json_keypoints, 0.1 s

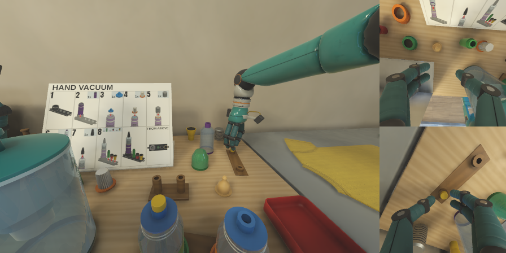R 624 -223 822, -5 6 -100, -62 78 8, 28, tips 0 -23 146, 12 22 147, -12 22 147. L 450 361 965, 0 1 -100, 1 -100 -1, 50, tips 0 34 145, 12 -33 147, -12 -33 147. Base. Head -5 21. Camera 200 -9 1062, 93 -9 -35, -10 -100 0
{"right": {"points": [630.0, -230.5, 941.1, 638.9, -241.4, 819.5, 608.9, -204.0, 823.5], "thumb": [0.0, -23.2, 145.7], "index": [11.5, 21.9, 146.9], "middle": [-11.5, 22.1, 147.1]}, "left": {"points": [449.5, 359.0, 1084.7, 450.2, 325.7, 964.2, 449.5, 395.5, 965.2], "thumb": [0.0, 34.0, 145.5], "index": [11.5, -32.8, 147.1], "middle": [-11.5, -33.2, 147.0]}, "base": [0.0, 0.0, 0.000], "head": [-0.096, 0.362]}

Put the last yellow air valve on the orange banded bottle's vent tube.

{"right": {"points": [629.8, -230.3, 929.1, 639.0, -241.5, 807.6, 608.9, -203.9, 811.4], "thumb": [0.0, -23.5, 145.6], "index": [11.5, 22.0, 146.9], "middle": [-11.5, 22.9, 147.1]}, "left": {"points": [449.3, 359.0, 1084.8, 450.1, 325.7, 964.3, 449.4, 395.6, 965.3], "thumb": [0.0, 33.6, 145.4], "index": [11.5, -32.9, 147.0], "middle": [-11.5, -33.6, 146.9]}, "base": [0.0, 0.1, 0.000]}
